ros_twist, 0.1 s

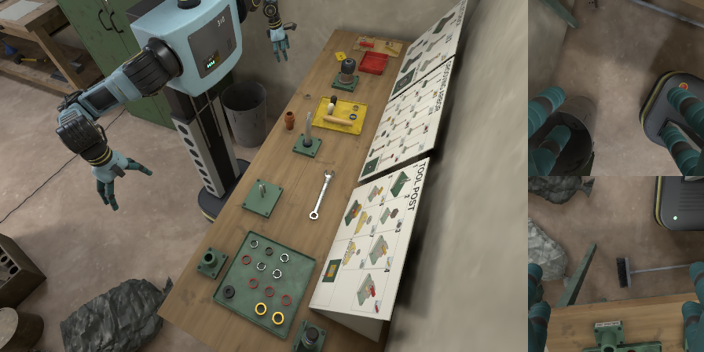R 120 -488 1080, 0 1 -100, 0 100 1, 112, tips 19 -66 131, 19 66 131, -19 66 131, -19 -66 131. L 56 477 916, 19 10 -98, 43 -90 0, 80, tips 19 48 131, 19 -48 131, -19 -48 131, -19 48 131. Base. Camera 736 -607 1741, -37 43 -83, 83 54 -9

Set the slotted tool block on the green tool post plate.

right_twist: {linear: {x: 0.005, y: 0.018, z: 0.007}, angular: {x: -0.03, y: 0.01, z: 0.00}}
right_gripper: {position: 0.112}
right_thumb: {thumb_x: 0.000, thumb_y: 0.000, thumb_z: 0.000}
right_index: {index_x: 0.000, index_y: 0.000, index_z: 0.000}
right_middle: {middle_x: 0.000, middle_y: 0.000, middle_z: 0.000}
right_ring: {ring_x: 0.000, ring_y: 0.000, ring_z: 0.000}
left_twist: {linear: {x: 0.004, y: 0.016, z: -0.008}, angular: {x: -0.03, y: 0.01, z: 0.00}}
left_gripper: {position: 0.080}
left_thumb: {thumb_x: 0.000, thumb_y: 0.000, thumb_z: 0.000}
left_index: {index_x: 0.000, index_y: 0.000, index_z: 0.000}
left_middle: {middle_x: 0.000, middle_y: 0.000, middle_z: 0.000}
left_ring: {ring_x: 0.000, ring_y: 0.000, ring_z: 0.000}
cmd_vel: {linear: {x: 0.042, y: 0.240}, angular: {z: 0.09}}
